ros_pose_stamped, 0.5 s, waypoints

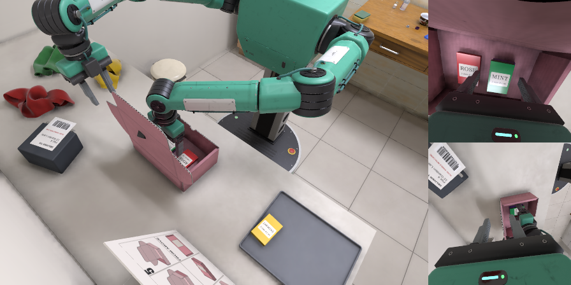R 754 -168 224, -7 21 -97, -100 4 8, 44. L 661 -35 32, -1 1 -100, -5 -100 -1, 88. Base. Camera 1008 375 737, -51 -34 -79, -63 78 6
right_pose: {position: {x: 0.7538, y: -0.1685, z: 0.2239}, orientation: {x: -0.685, y: 0.719, z: 0.103, w: 0.047}}
right_gripper: {position: 0.0440}
left_pose: {position: {x: 0.6606, y: -0.0355, z: 0.0321}, orientation: {x: -1.000, y: 0.024, z: 0.003, w: 0.003}}
left_gripper: {position: 0.0884}
base: {forward: 0.0000, left: 0.0000, turn_left: 0.000}

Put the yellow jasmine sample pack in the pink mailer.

right_pose: {position: {x: 0.7540, y: -0.1684, z: 0.2238}, orientation: {x: -0.685, y: 0.720, z: 0.103, w: 0.047}}
left_pose: {position: {x: 0.6604, y: -0.0307, z: 0.0884}, orientation: {x: -1.000, y: 0.020, z: 0.002, w: 0.001}}
left_gripper: {position: 0.0901}
base: {forward: 0.0001, left: 0.0000, turn_left: 0.000}
